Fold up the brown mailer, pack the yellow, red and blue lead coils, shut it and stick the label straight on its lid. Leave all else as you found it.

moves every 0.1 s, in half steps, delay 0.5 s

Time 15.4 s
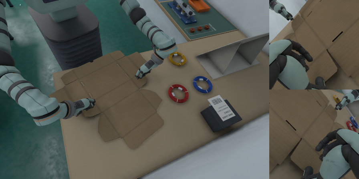C560 R457657307509599507579489560023t513515589i513566591m505537563e383614337 L525657360491599494579511561023t513485590i513434592m505464563e513620438

R527454524 L469454481
R532452527 L466454476
R538462532501500498500t500501500 L459462471499500502500
R543474536502500497500 L453474469496500505500
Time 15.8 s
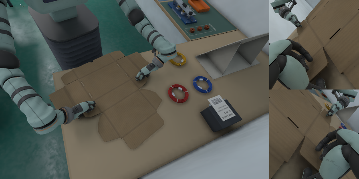C560 R461660310517598513578479560026t513513590i513566591m505537563e385616339 L522660357483598488578521560024t513486590i513434592m505464563e511621436

R545490537506500492500 L453490469494500508500
R540504536509500489500 L456504469491500508500
R534516531509500489500 L462516473490500510500
R529526525507500491500 L469526481491500511500
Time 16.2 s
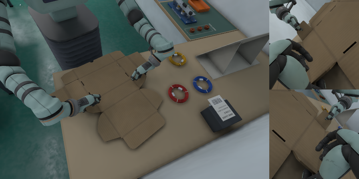C560 R467651315517598513578479560026t513512591i513566591m505537563e387615339 L515651352483598488577521560025t513487590i513434592m505464563e510620433

R521532519506500492500t500502499 L477532487494500508500
R512530514502500494500 L485530491
R505522509 L491522495499498502500
R504514505 L493512500
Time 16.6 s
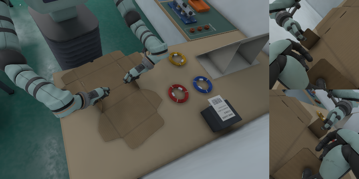C560 R477651323522596518576471558026t513513591i513566591m505537563e393617342 L505651344478596483576528558025t513487590i513434592m505464563e505621429

L496504502
R498496503t500499501 L499498502
R494472498496500505500 L504474505504500495500
R486444489493500509500 L513444513507500491500t501500501
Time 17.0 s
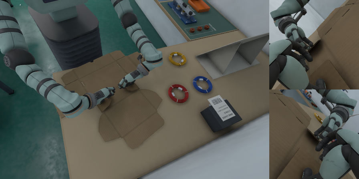C560 R482657326527594521574466557025t513514590i513566591m505537563e396619345 L500658341473594480575534557025t513487590i513434592m505464563e501622427

R464432478490500513500 L529432528510502487500
R447436467489500514500t500499500 L547436541511502486500e534480511
R441446459493500509500 L556448548507500491500
R437460457 L558460552
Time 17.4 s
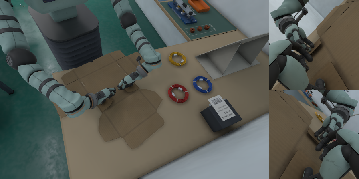C560 R482658327527594520575466558024t513514590i513566591m505537563e396619345 L500658341473594480574533558025t513487590i513434592m505464563e502622428

R428478472 L547478564
R416492491 L531492577t500500499
R412498500 L525498585
R413504501 L522504586
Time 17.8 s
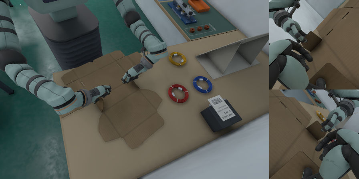C560 R475646321519597514577477559025t513513591i513566591m505537563e390614339 L507646346482597486577523559025t513487591i513434592m505464563e507620430

R416516501502500501500 L521514584
R418528502 L519526580
R424538504 L517538576e493526558
R428544505 L515546572
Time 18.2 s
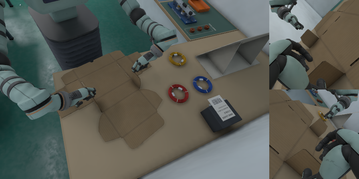C560 R457641315517598512577479560026t513513591i513566591m505537563e372614336 L518641362484598487577521560025t513487591i513434592m505464563e516623445

R430548506 L513550571
R435546505 L511546564
R459528504 L505526539
L502506514501500498500
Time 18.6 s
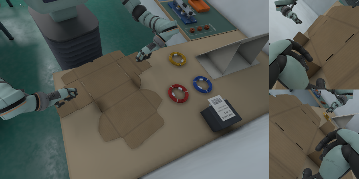C560 R438646315517598512578479559026t513513591i513566591m505537563e357617339 L523646380484598487577521560025t513487590i513434592m505464563e517628461

hold
hold
hold
hold
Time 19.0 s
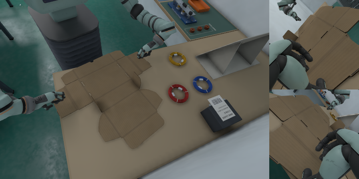C560 R424656316517598513578479559026t513513591i513566591m505537563e348621344 L526656394483598487577521560025t513487590i513434592m505464563e514633471

R498508506 L499510502
R497520508 L499524502
R499522504 L497524500
R502516504 L497516500
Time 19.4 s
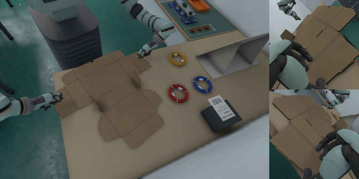C560 R423657315517598513578479559026t513513591i513566591m505537563e348621344 L526657395484598487577521560025t513487590i513434592m505464563e514633472

R505506506 L494508498
R507500508 L491500495
R508498509 L489500494
R511494509499500502500 L489498494
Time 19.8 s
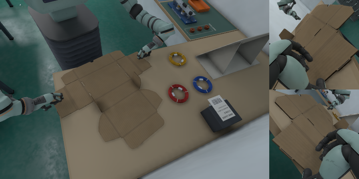C560 R423660316517598513578479559026t513513591i513566591m505537563e348622345 L526660395484598487578521560025t513487590i513434592m505464563e512634471

R508486506494500508500 L491490495505500494500t501501501
R504478505488500516500t500501500 L492482497511500486500e507494491
R507472508481500521500t500502499 L491472495517500478500t500499500e514486488
R509470512478500526500t500503499 L488468493521500473500t499498499e521478486
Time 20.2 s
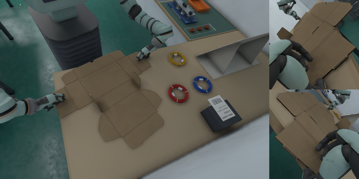C560 R424662317517598513578479559026t513513591i513566591m505537563e349623346 L524662394484598487578520560025t513486590i513434592m505464563e512635470

R513468513478500528500 L485468491521500473500t499497499e525474481
R516472515480500530500 L483472489522500472500t499496498e524472476
R518476516480500530500t500504499 L480476487522502472500t499495498e523472470
R519478517478500528500t500504498 L478478486521502473500e522470464
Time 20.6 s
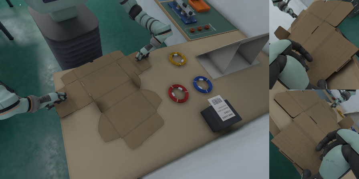C560 R425659318508599506579490560027t513511591i513566591m505537563e348620343 L523660393492599494579510561027t514489592i513434592m505464563e513633469

R519482517479500527500t500505498 L478480486521500473500t500494497e518470461
R516484515483500522500 L480484487517500478500t499494497
R504484505496500505500 L492484497504500495500t499494497
R489484494510500487500 L507484508490500513500
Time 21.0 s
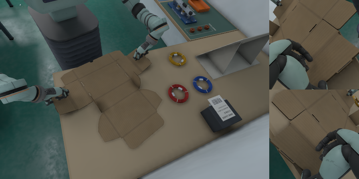C560 R427654320486599490578517560028t514511591i513566591m505537563e352613338 L522654392514599510578483560028t514490592i513434592m505464563e519627465

R477488484518500476500 L521488519482500524500t499498499
R468492486521500473500t500499501 L521492529479500527500t500502501
R466494522518500476500t500498501 L488494539482500524500t500503502
R468496561515500481500 L449496546484500521500e476534554
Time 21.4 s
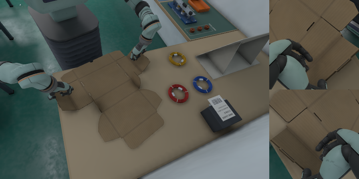C560 R430650322470592476573538556025t514514590i513566591m505537563e357608334 L519650390530593523573462556026t514488591i513434592m505464563e522622460

R469496580513500483500 L431496550485500519500e469538557
R472498582515500481500t500499500 L429496549488500519500e464536556
R482506579516500479500 L428506541487500520500
R493518575517500481500 L428518528486500522500
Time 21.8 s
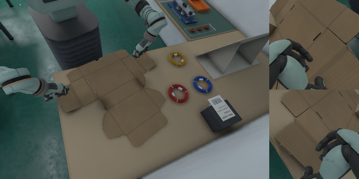C560 R425648320486599490578517560023t514515590i513566591m505537563e347611338 L522649394514599510578483560023t513485589i513434592m505464563e521625470

R511534567517500481500 L435534505484500523500
R525544552516500479500 L444544487484500521500
R519530527510500487500 L466530489491500511500e448532492
R507508510 L490510497498500503500
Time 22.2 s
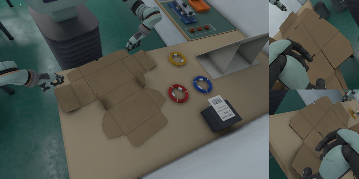C560 R420648337501600500579499561025t514514590i513566591m505537563e334616347 L506648404499600499579501561025t513486591i513434592m505464563e512634483

hold
R499498502
R502498504 L503496502500502500500
R521498519500502500500 L527496511500504500500
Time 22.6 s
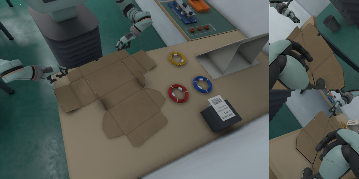C560 R423656350516598512578480560025t514513590i513566591m505537563e333626356 L493656404484598488578520560025t513486591i513434592m505464563e498643485

R538498532500506500500e529522505 L548498519500506500500
R529496525 L536498515
hold
hold
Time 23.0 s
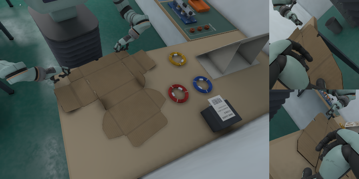C560 R423657351516598512578480560025t514513590i513566591m505537563e333626357 L492657403483598487578521560025t513486591i513434592m505464563e498643485

R497498500 L497496500
hold
hold
L502500501
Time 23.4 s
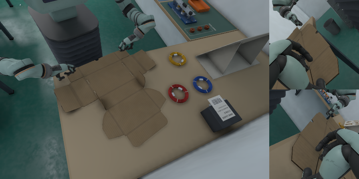C560 R429657355516598512579480557025t514513590i513566591m505537563e337629357 L500657406483598488579521557025t513486591i513434592m505464563e502641486

R500498500
hold
hold
hold
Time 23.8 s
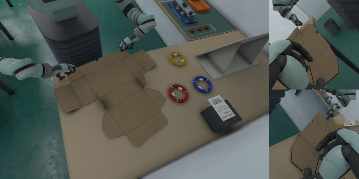C560 R429657355517598512579480557025t514513590i513566591m505537563e337629357 L499657406483598488579521557025t513486591i513434592m505464563e502641486

R500510503 L496510502
R500522503 L494520501
R500520503 L496520499
R500514503 L496516499
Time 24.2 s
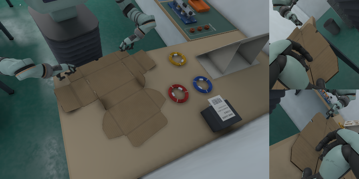C560 R429657355517598512579480557025t514513590i513566591m505537563e337629357 L500657406483598488579521557025t513486591i513434592m505464563e502641486

R504508505 L494508498
R507502508 L491500495
R510500510501500498500 L489498494
R511498509 L492496494
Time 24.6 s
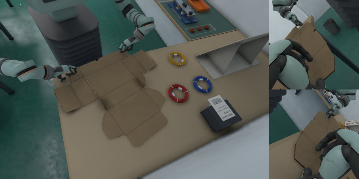C560 R429661355517598512579479557025t514513590i513566591m505537563e338631359 L499661406483598488579521557025t513486591i513434592m505464563e500642486

R508492506499500502500 L495488496502500497500
R505484506495500506500t499501500 L496478499505500491500e510496493
R507472508491500515500 L491470498509500485500
R511464511486500522500t499503499 L485466493516500479500t500498499
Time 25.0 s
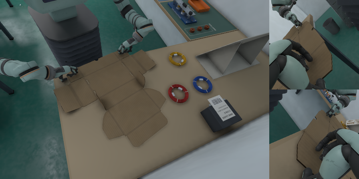C560 R431662356517598512579480557026t513513590i513566591m505537563e339632359 L497662405483598488579521557025t513487591i513434592m505464563e499643485

R516464515482500527500 L481466488520502475500
R519468517481500528500e555468449 L480468487521500473500t499497498
R519476515484500521500t499505498 L481476488516500479500
R511484511490500513500 L488484493507500488500t499496498
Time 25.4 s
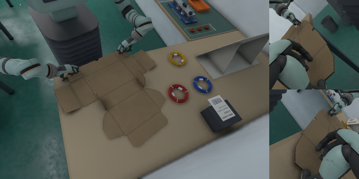C560 R432659357510599508580487558028t514511591i513566591m505537563e340629355 L497659404490599492580513558027t513488591i513434592m505464563e502642484

R499488502500500500500t499506498 L500490503500500500500
R488492493510500487500t500505498 L513494513493500512500t500497499
R471516482518500476500t500502499 L527516524483500525500e463530542
R461540475520500470500t500498501 L535540530477500530500t500501501e442540549
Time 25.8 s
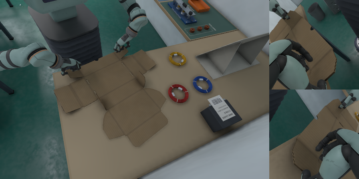C560 R434652359492599494581510558028t514511591i513566591m505537563e350622345 L494652402509599506581489558026t514488590i513434592m505464563e512635477

R472530484513500480500 L524530521485500519500t501502501e461524531
R489508494 Lt500502501
L502500501500500500500
R502498501500500500500 L500500500
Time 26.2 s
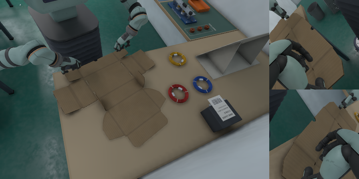C560 R432653357499600500581500559023t513516589i513566591m505537563e344624348 L497653404500600501581499558023t513485589i513434592m505464563e509637481

hold
hold
hold
L498496503
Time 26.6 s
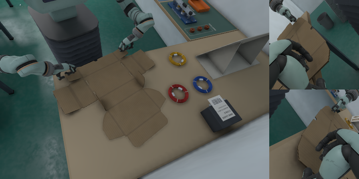C560 R429657355508599506581490558025t513514591i513566591m505537563e338627354 L500657406491599494581510558025t513487590i513434592m505464563e504640485

R499498502
hold
hold
R495510494507498491500 L493510500493498509500
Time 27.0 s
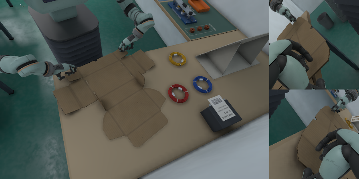C560 R429657355509599506581489558025t513514591i513566591m505537563e338627354 L500657406492599494581510558025t513487590i513434592m505464563e504640485

R494522488512496481500 L486522495487496517500
R510516503 L475516486489496511500
R527500521502498497500 L467500477
R528480522 L470480480500500500500
R525464520 L475464483e509498479
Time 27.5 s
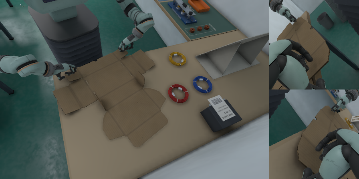C560 R429658355510599507580488558025t513514591i513566591m505537563e338627355 L500658406491599493581512558025t513487590i513434592m505464563e502641486

R527456524 L472456481e510498475
R532454527 L466454476
R538462532501500498500e539506489 L459464471499500502500
R544474534504500495500 L454476467496500505500
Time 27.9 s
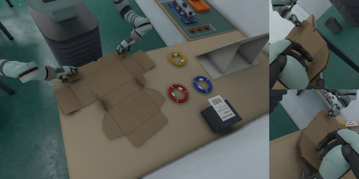C560 R432660356516598513578479559025t513514591i513566591m505537563e341630356 L494660402484598487578521559025t513487590i513434592m505464563e498644484

R544490534506500492500 L453490469494500508500
R542506535506500489500 L455504470493500509500
R537518531507500488500t500500499 L461518475491500511500e449524481
R529526525509500489500t500501499 L469526478491500511500
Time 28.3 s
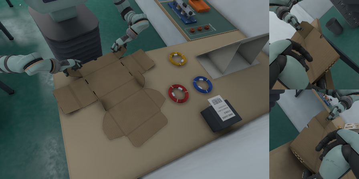C560 R439651361516598512578479559026t513513591i513566591m505537563e347630352 L487651397484598487578521559025t513487590i513434592m505464563e500643477

R519530517506502492500 L478530486494500508500t500499500
R513530513 L485530491495500504500
R508524509500500497500 L491524495
R504514505t501500500 L496514499
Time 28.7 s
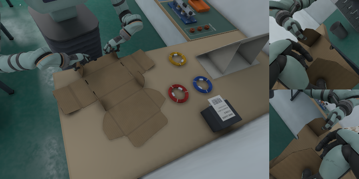C560 R449651369522596517576472558026t513513591i513566591m505537563e354635356 L477651390478596483577528558026t513487591i513434592m505464563e492647472

L497506500
R499498502 L499498502
R495472496496500505500 L505472504504500495500
R486444489493500509500e502472461 L514444511507500491500e546484490
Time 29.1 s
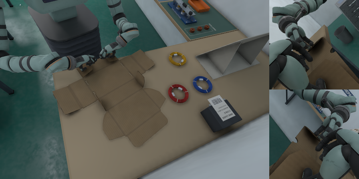C560 R453658372527594520575466557025t513513590i513566591m505537563e356640361 L472658386473594479575534556025t513487590i513434592m505464563e485649472

R467436477492500514500 L530434526510500487500
R450438467491500515500 L548438539511500486500
R441448459493500509500t499500500 L557450547507500491500t500501500
R442460460 L556462546e550470531
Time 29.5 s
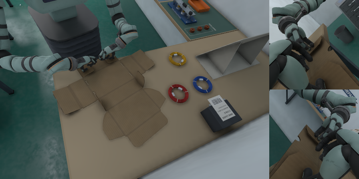C560 R453658372527594520575467557025t514514590i513566591m505537563e356638360 L472658386474594480575533557025t513486590i513434592m505464563e487649471

R464478475 L534478528
R486492492
L502498501
hold
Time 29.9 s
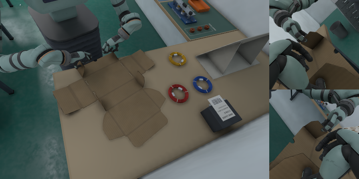C560 R445645366518598513578478559025t514513590i513566591m505537563e350628349 L481645393483598486578522559025t513486590i513434592m505464563e503641474

hold
hold
Lt500500501i500499501
Lt501503507i500494508m499499510
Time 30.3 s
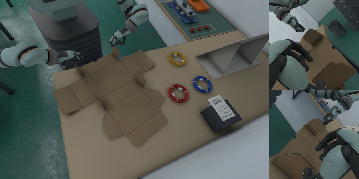C560 R439641361517598513578479559025t513514590i513566591m505537563e346625348 L487641397484598487578521559025t513487590i513434592m505464563e506639477

Lt501511512i502486513m499492527
Lt501519512i502483511m498468540
Lt499520507i504486506m499449533
Lt499514502m499454517
Li503495499
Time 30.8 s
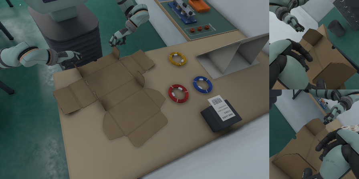C560 R439641361517598513578479559025t513514590i513566591m505537563e346625348 L487641397484598487578521559026t513487591i513434592m505464563e506639477

hold
Lm500497499
Li500499500
Rt500500501
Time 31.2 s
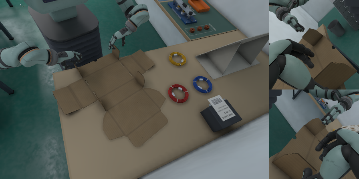C560 R439641361517598513578479559025t513514590i513566591m505537563e346625348 L487641397483598487578521559079t513508604i516414605m503421607e506639477

Rt501498505i500504506m500500505
Rt501491511i501512512m499504521
Rt501483513i502519512m498524537
Rt501480509i504518507m499544536
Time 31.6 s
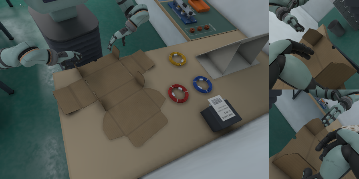C560 R439641361517598513578479559025t513514590i513566591m505537563e346625348 L487641397483598487578521559080t513510603i518411604m503411605e506639477

Rt501485503i504511502m499545522
Rt499492500i503504500m500530508
Rt498496499m500517500
hold
